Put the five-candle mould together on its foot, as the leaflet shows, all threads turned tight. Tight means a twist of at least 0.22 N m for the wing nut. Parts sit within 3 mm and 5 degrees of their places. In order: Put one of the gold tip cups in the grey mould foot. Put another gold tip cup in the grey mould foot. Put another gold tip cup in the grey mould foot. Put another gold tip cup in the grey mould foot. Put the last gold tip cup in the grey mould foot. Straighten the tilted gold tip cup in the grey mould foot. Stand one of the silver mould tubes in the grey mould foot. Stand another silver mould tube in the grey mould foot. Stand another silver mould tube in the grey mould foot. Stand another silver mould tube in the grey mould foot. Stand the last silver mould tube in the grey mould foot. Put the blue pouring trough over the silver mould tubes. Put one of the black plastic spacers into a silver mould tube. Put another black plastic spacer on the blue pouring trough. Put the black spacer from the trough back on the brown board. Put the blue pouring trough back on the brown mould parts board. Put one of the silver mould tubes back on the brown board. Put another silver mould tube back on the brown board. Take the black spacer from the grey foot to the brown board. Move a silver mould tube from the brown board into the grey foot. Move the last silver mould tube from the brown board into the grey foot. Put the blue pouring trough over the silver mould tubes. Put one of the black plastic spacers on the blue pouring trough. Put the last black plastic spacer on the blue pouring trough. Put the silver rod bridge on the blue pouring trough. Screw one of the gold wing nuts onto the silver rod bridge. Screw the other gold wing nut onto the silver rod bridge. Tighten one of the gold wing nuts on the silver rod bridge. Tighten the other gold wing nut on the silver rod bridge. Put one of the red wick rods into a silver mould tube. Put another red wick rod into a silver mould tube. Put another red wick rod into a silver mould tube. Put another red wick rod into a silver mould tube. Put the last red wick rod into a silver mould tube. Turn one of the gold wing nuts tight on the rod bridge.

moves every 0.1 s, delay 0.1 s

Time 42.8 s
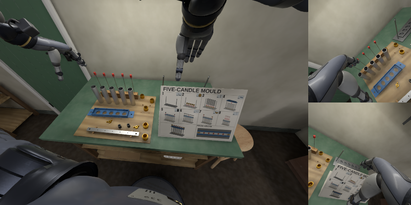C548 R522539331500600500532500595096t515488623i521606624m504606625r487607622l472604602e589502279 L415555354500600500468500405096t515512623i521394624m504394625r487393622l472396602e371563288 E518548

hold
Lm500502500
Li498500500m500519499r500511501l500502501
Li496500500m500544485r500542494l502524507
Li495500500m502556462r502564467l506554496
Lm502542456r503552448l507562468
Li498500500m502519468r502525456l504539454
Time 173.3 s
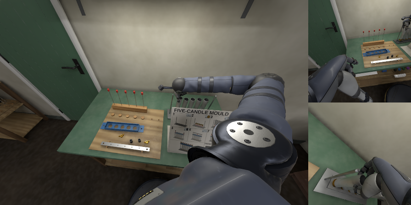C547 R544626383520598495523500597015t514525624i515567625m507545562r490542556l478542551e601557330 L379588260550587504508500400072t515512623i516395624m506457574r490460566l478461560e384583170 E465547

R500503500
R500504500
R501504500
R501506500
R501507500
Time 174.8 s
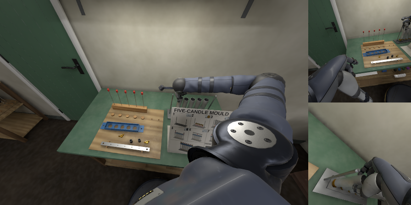C547 R545626383520598495523500597015t516526624i515567625m507545562r490543556l478542551e601557330 L379587260550587504508500400072t515512623i516395624m506457574r490460566l478461560e384583169 E465547

Rt500519494
R500500500
hold
R500501499
R500502500
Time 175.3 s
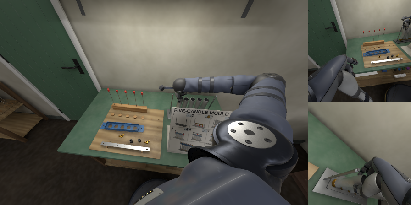C547 R545626383520598495523500597015t515526624i515567625m507545562r490543556l478542551e601557329 L379588260550587504508500400072t515512623i516395624m506457574r490460566l478461560e384583170 E465547

R500503500
R500504500
R500505500
R500505500
R500505500
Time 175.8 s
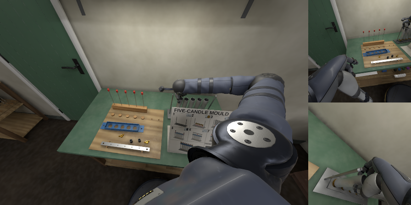C547 R545629383520598495523500597015t515526624i515567625m507545562r490543556l478542551e601557330 L379588260550587504508500400072t515512623i516395624m506457574r490460566l478461560e384583170 E465547

R500505500
hold
hold
hold
Rt502515496i503485496
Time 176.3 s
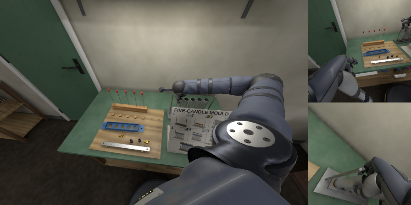C547 R545629383520598495523500597014t514526624i515567625m507545562r490543556l478542551e601558330 L379588260550587504508500400072t515512623i516395624m506457574r490460566l478461560e384583170 E465547

Rt501505499i501495499
R501503499t500499500i500501500
Rt500498500i500502500
Rt500497500i500503500
Rt500496500i500504500
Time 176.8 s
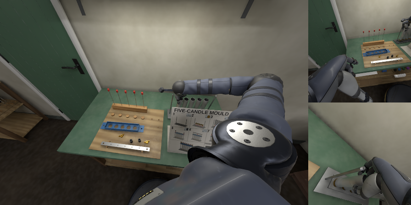C547 R545630383520598495523500597018t514524624i515569625m507545562r490543556l478542551e601558330 L379588260550587504508500400072t515512623i516395624m506457574r490460566l478461560e384583170 E465547

Rt500488500i500512500m500499505r500498503l501499504
Rt501486500i500514500m500498507r500497504l500499503
Rm500498508r500498506l501498506
Rm499500506l500499503
Ri500502500m499500505l500500503
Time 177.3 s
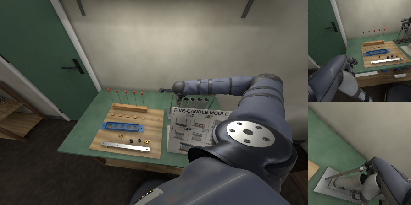C547 R545630383520598495523500597038t515510624i515584625m507543570r490540561l478540555e601558330 L379588260550587504508500400072t515512623i516395624m506457574r490460566l478461560e384583170 E465547

Rr500500502l500500502
Rm500500502r500500502
Rr500500502
R500498500r500500502l501500501
R500490500r500500502
